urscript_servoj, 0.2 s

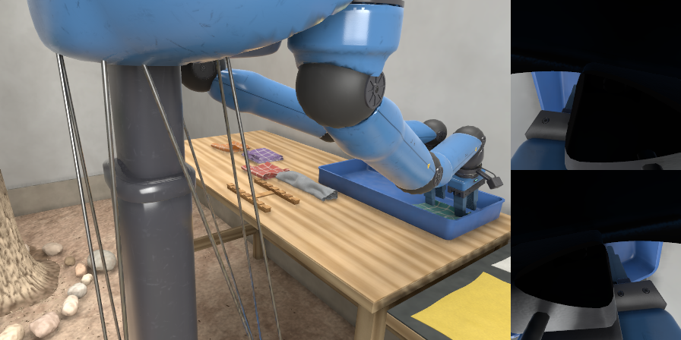R joints -12 52 46 -3 -82 -75, 761 -88 30, 29 0 -96, 96 -6 29, 38. L joints -18 61 29 -4 -73 -75, 767 10 28, 30 -3 -95, -95 6 -30, 36. Torso joints 561. Base. Camera -290 -582 478, 52 79 -32, 84 -54 1
servoj([-0.2035, 0.9125, 0.8091, -0.0579, -1.4323, -1.3105]) # right
rq_move(152) # right
servoj([-0.3113, 1.0618, 0.5034, -0.0700, -1.2685, -1.3077]) # left
rq_move(157) # left
set_torso([0.561])
set_base([0.000, 0.000, 0.0000])

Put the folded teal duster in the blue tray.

servoj([-0.2038, 0.9109, 0.8153, -0.0610, -1.4230, -1.3101]) # right
rq_move(147) # right
servoj([-0.3119, 1.0575, 0.5145, -0.0764, -1.2626, -1.3064]) # left
rq_move(144) # left
set_base([0.000, 0.000, 0.0001])
